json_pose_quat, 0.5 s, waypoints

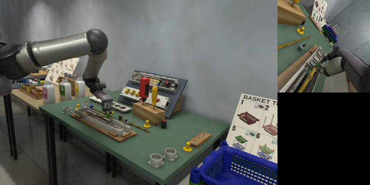R 395 -321 80, -6 -15 -99, -22 -96 16, 5, tips 14 27 104, 13 51 105, 6 38 53, -9 36 47. Base. Camera -364 -844 433, 87 42 -26, 44 -89 5
{"arm": {"position": [0.395, -0.321, 0.080], "rotation": [0.076, 0.990, -0.115, -0.019], "gripper": 0.005, "thumb": [0.014, 0.027, 0.104], "index": [0.013, 0.051, 0.105], "middle": [0.006, 0.038, 0.053], "ring": [-0.009, 0.036, 0.047]}, "base": [0.000, 0.000, 0.000]}

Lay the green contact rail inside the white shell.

{"arm": {"position": [0.395, -0.321, 0.074], "rotation": [0.076, 0.989, -0.127, -0.020], "gripper": 0.000, "thumb": [0.015, 0.038, 0.100], "index": [0.015, 0.040, 0.101], "middle": [0.006, 0.038, 0.052]}}
